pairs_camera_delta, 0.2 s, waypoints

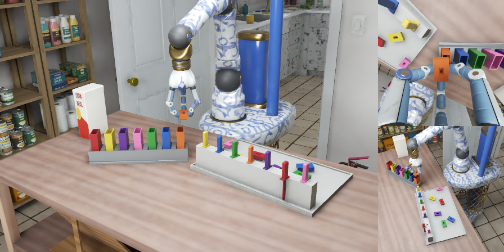R -17 -48 1356, 4 92 39, -87 -16 47, 30, tips 0 -23 146, 20 12 146, -19 11 146. Base. Camera 1611, -4 -92 -38

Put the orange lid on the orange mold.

position x=-14 y=+21 z=+17 rotation rx=+0.1 ry=+1.0 rz=+1.2 grip=-15 thumb thumb_x=+0 thumb_y=+8 thumb_z=-3 index index_x=-10 index_y=-6 index_z=-4 middle middle_x=+9 middle_y=-5 middle_z=-4 | base forward=+0 left=+0 turn_left=+0.0
